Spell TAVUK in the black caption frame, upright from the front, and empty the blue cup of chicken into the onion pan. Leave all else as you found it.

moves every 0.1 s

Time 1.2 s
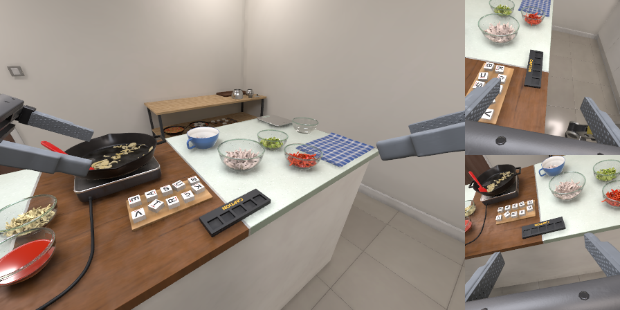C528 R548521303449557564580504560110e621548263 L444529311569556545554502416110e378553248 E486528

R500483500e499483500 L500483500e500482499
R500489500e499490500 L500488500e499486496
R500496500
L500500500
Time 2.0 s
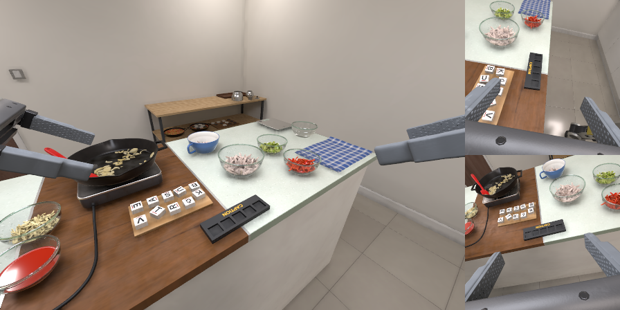C528 R548523303449557564580504560110e621549263 L444530310569556545554502416110e378553247 E486528

E524514
E550529
E567539
E562536
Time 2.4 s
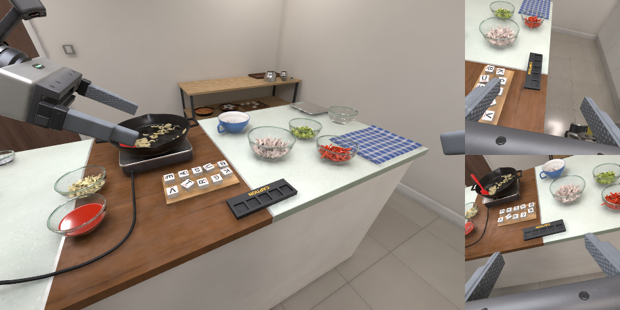C534 R562520293462557573590504543110e626546239 L462528320577556531537502407110e384551271 E497534

hold
hold
hold
hold
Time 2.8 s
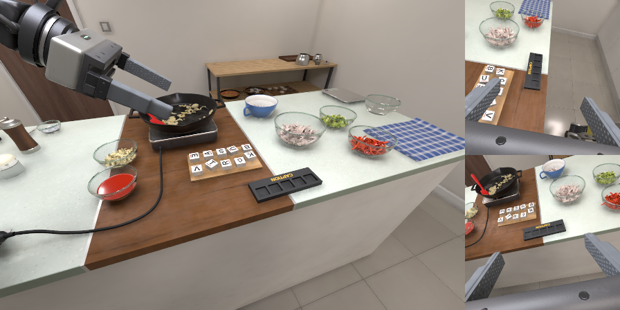C538 R568519287470557577594504534110e626545227 L471526324579556523527502404110e389549282 E503538

hold
hold
hold
B500500498
